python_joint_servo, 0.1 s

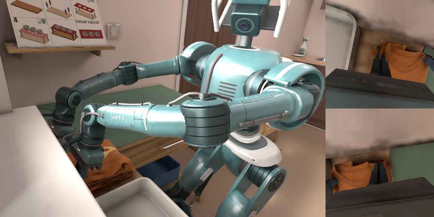R joints 77 22 -83 62 74 -64 22, 652 -111 69, 34 19 -92, 34 -94 -7, 3. L joints 91 10 -107 72 77 -69 84, 585 31 71, 32 5 -94, 29 -96 5, 4. Torso joints 351. Base. Camera 585 549 516, -40 -83 -39, -91 41 7
right.servo_j([1.350, 0.385, -1.451, 1.083, 1.295, -1.110, 0.379])
right.gripper.move(0.003)
left.servo_j([1.587, 0.178, -1.863, 1.255, 1.343, -1.198, 1.471])
left.gripper.move(0.004)
torso.move(0.351)
base.move(0.000, 0.000, 0.000)

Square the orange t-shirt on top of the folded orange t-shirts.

right.servo_j([1.347, 0.390, -1.446, 1.083, 1.300, -1.104, 0.373])
right.gripper.move(0.024)
left.servo_j([1.585, 0.184, -1.857, 1.255, 1.354, -1.199, 1.460])
left.gripper.move(0.024)
